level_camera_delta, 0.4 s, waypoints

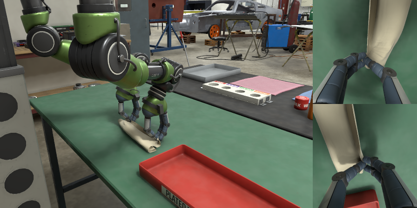R -4 423 813, 8 100 5, 84 -9 53, 0, tips 0 -7 146, 12 4 147, -12 3 147. L -115 422 972, 8 100 5, -84 10 -53, 0, tips 0 4 146, 12 -5 147, -12 -6 147. Base. Camera 450, -1 35 94, 100 2 0

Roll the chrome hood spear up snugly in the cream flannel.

R501502501499500502500t500529481i500476486m500477487 L501502501499500502500t500472481i500523487m500523487 B500500500
